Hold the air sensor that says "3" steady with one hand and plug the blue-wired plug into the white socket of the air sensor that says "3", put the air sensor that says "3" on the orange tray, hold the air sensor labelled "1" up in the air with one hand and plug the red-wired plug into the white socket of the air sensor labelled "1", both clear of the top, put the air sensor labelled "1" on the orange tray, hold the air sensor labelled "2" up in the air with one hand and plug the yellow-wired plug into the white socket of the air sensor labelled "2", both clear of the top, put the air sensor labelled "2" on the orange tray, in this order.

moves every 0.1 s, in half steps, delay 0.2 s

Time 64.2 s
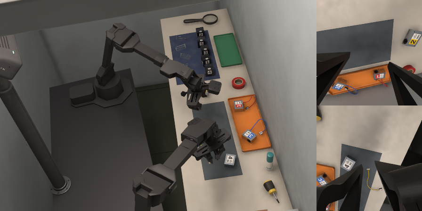C547 R504835483506600497413504451022 L499838560523595522541470586066

R477564599496518498500 L502456606552614541500
R486566564496512498500 L502460606551610547500
R493552535496506500500 L502484602547604552500
R498534516 L501510592543594554500
R499512510500502500500 L501538570532570543500
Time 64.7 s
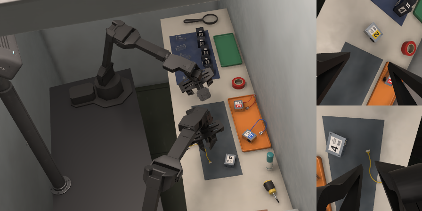C547 R499849501506599491407502463022 L499837579517590540596475515066

R501498508 L500560546523546528500
L502560524511524515500
L503546510
R501484508504500498500 L503524506
L502510504
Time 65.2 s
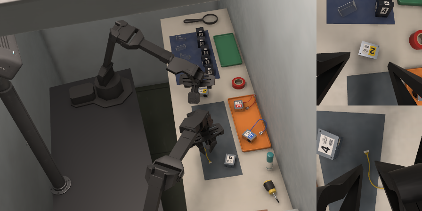C547 R499852501505599490407501463022 L499846588513586549598496480066

hold
hold
R503494506 L504502504
R504504504504502500500 L505510506
R505520506506502499500 L507522511502500498500
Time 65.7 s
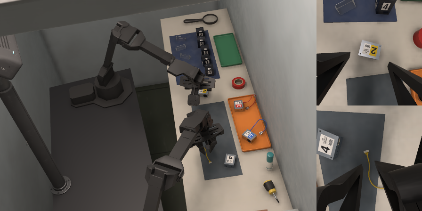C547 R499852501505599490407501463022 L499848588513586549598497479066

R504536504506504501500 L508534515
R506544503 L508542519
R508544501504504502500 L508544519
R506538501 L508542519
R506530499 L508534517
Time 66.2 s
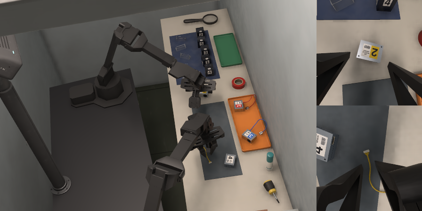C547 R500859502504600492407501464022 L499855591513586549598497479066

R504520502 L505526514
R502512502 L505516510
hold
hold
L502498504
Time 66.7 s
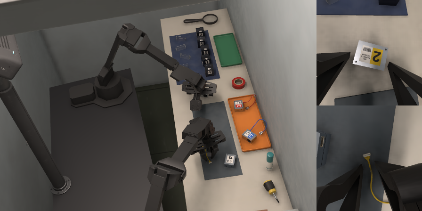C547 R500864502504600492406501465022 L500861593513586549598497479066

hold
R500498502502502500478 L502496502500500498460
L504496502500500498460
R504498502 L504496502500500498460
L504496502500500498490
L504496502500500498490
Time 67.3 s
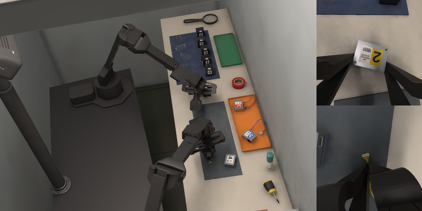C547 R500864502504600492406501465000 L500861593513586549598497479049

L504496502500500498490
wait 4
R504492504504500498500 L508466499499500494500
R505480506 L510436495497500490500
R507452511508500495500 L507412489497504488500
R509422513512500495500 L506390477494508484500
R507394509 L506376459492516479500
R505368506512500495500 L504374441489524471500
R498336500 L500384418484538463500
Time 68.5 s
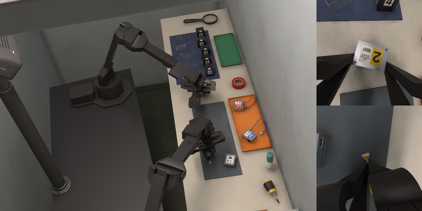C547 R499863501503600491406500465000 L500853591517586549597495476050

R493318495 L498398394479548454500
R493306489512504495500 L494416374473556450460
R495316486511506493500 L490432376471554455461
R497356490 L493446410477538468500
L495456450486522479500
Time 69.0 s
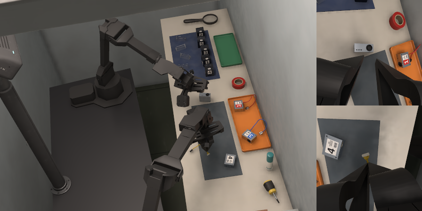C547 R498841499503600491406500466000 L499840573548583529582469452000

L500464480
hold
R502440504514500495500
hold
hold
